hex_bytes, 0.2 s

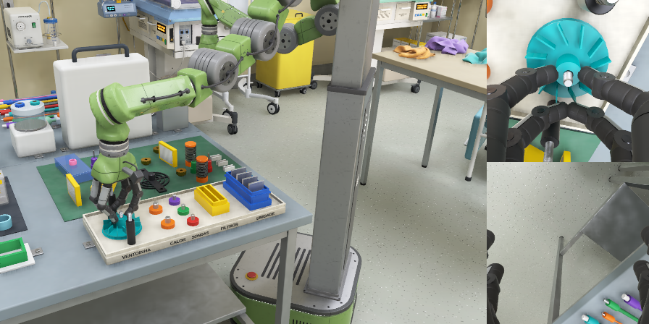R -113 533 1917, 0 100 0, -33 0 -94, 126, tips 18 -74 147, 18 74 147, -18 74 147, -18 -74 147. L -265 596 981, -5 100 2, -70 -2 -72, 16, tips 18 16 146, 18 -16 146, -18 -5 142, -18 6 142. Base. Camera 650, 1 43 90, 100 -3 0

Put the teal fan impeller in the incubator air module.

8008008008008008000008008008008008008008008008008008008008008017F5800800800DB68009138728006918AF8007288738008D8873800800800
